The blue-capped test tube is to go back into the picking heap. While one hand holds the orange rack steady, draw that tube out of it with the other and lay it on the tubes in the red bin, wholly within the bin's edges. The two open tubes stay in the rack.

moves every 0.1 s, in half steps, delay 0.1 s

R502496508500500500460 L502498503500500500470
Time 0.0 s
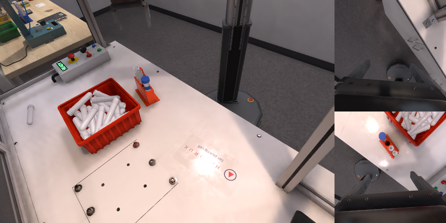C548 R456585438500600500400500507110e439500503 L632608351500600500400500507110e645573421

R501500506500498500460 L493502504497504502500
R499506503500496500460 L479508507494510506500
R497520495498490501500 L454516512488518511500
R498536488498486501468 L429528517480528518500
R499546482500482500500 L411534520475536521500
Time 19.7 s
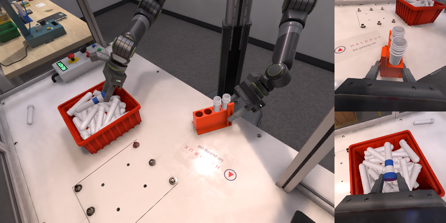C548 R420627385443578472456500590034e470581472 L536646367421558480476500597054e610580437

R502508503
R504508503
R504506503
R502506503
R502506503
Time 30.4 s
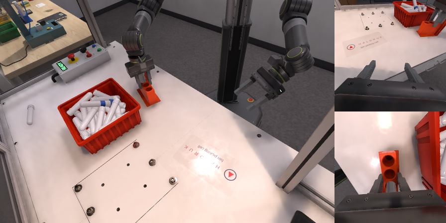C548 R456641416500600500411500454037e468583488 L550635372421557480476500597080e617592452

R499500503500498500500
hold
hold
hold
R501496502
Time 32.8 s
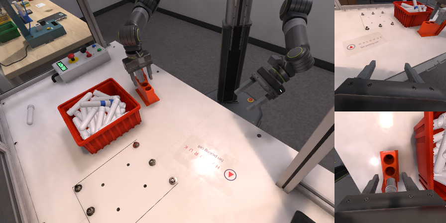C548 R455635416500600500413500451063e465580489 L551635372421557480476500597080e617592452

R501436502
R503442501
R504456503
R504470503
R502486503
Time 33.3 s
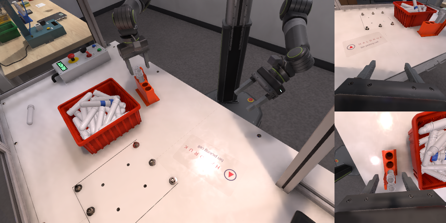C548 R455619416500600500413500451063e458573489 L551635372420557480476500597080e617592452

hold
hold
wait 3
R503498501
hold
hold
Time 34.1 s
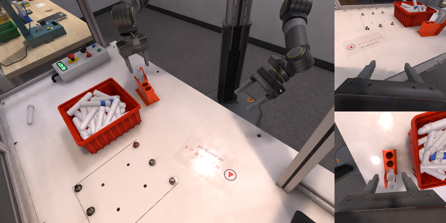C548 R455618416500600500413501451063e458572489 L551635372421557480476500597080e617592452

hold
R504498503
hold
hold
hold
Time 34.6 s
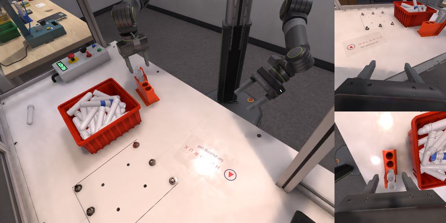C548 R455618416500600500413500451063e458573489 L551635372421557480476500597080e617592452

hold
hold
hold
hold
hold
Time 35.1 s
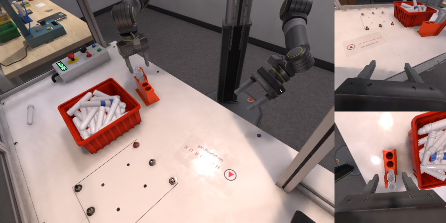C548 R455618416500600500413500451063e458573489 L551635372421557480476500597080e617592452

done
